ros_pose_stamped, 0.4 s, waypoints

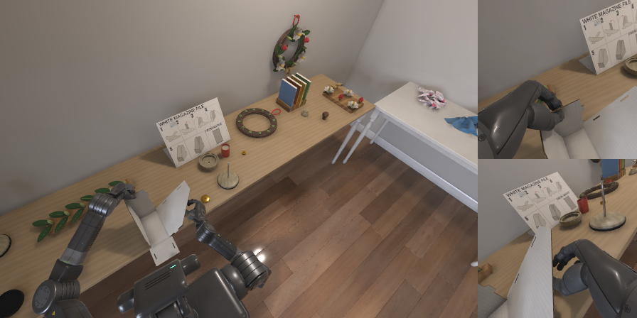R 494 -208 864, 75 42 -51, 51 -86 4, 18, tips 14 30 124, 24 63 125, 6 64 125, -10 40 66, -22 39 59. L 603 -16 1018, -2 -36 -93, -100 8 -1, 0, tips 15 -41 124, 22 -54 126, 7 -53 124, -10 -43 56, -22 -42 51. Base. Camera -79 -68 1961, 48 -40 -78, -59 -80 4
right_pose: {position: {x: 0.4941, y: -0.2083, z: 0.8639}, orientation: {x: -0.836, y: -0.238, z: -0.481, w: 0.114}}
right_gripper: {position: 0.0178}
right_thumb: {thumb_x: 0.0142, thumb_y: 0.0304, thumb_z: 0.1244}
right_index: {index_x: 0.0235, index_y: 0.0627, index_z: 0.1248}
right_middle: {middle_x: 0.0058, middle_y: 0.0637, middle_z: 0.1255}
right_ring: {ring_x: -0.0100, ring_y: 0.0400, ring_z: 0.0658}
right_little: {little_x: -0.0217, little_y: 0.0388, little_z: 0.0594}
left_pose: {position: {x: 0.6027, y: -0.0162, z: 1.0175}, orientation: {x: 0.664, y: -0.724, z: 0.129, w: 0.132}}
left_gripper: {position: 0.0000}
left_thumb: {thumb_x: 0.0152, thumb_y: -0.0415, thumb_z: 0.1240}
left_index: {index_x: 0.0218, index_y: -0.0537, index_z: 0.1256}
left_middle: {middle_x: 0.0067, middle_y: -0.0534, middle_z: 0.1243}
left_ring: {ring_x: -0.0104, ring_y: -0.0428, ring_z: 0.0559}
left_little: {little_x: -0.0220, little_y: -0.0416, little_z: 0.0508}
base: {forward: 0.0000, left: 0.0000, turn_left: 0.000}

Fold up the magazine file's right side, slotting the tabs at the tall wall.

right_pose: {position: {x: 0.5420, y: -0.1939, z: 0.9439}, orientation: {x: -0.805, y: -0.341, z: -0.447, w: 0.190}}
right_gripper: {position: 0.0176}
right_thumb: {thumb_x: 0.0162, thumb_y: 0.0304, thumb_z: 0.1244}
right_index: {index_x: 0.0235, index_y: 0.0628, index_z: 0.1248}
right_middle: {middle_x: 0.0059, middle_y: 0.0636, middle_z: 0.1247}
right_ring: {ring_x: -0.0101, ring_y: 0.0399, ring_z: 0.0655}
right_little: {little_x: -0.0215, little_y: 0.0388, little_z: 0.0595}
left_pose: {position: {x: 0.6031, y: -0.0190, z: 1.0115}, orientation: {x: 0.665, y: -0.725, z: 0.124, w: 0.131}}
left_thumb: {thumb_x: 0.0178, thumb_y: -0.0674, thumb_z: 0.1120}
left_index: {index_x: 0.0202, index_y: -0.0398, index_z: 0.1196}
left_middle: {middle_x: 0.0053, middle_y: -0.0421, middle_z: 0.1184}
left_ring: {ring_x: -0.0108, ring_y: -0.0432, ring_z: 0.0556}
left_little: {little_x: -0.0213, little_y: -0.0409, little_z: 0.0514}
base: {forward: 0.0001, left: -0.0002, turn_left: 0.000}
